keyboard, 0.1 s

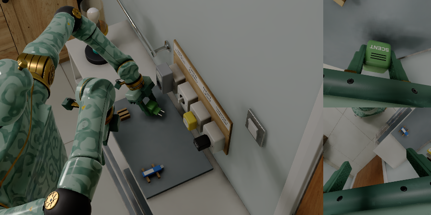R -174 1193 732, 0 100 0, 13 0 99, 110. L -75 1674 1176, 42 87 -28, 55 0 83, 41. Base. Camera 2507, -2 82 58, 100 2 0

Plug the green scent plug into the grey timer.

L> a5 r11 s5 k1 q2 l1 x10
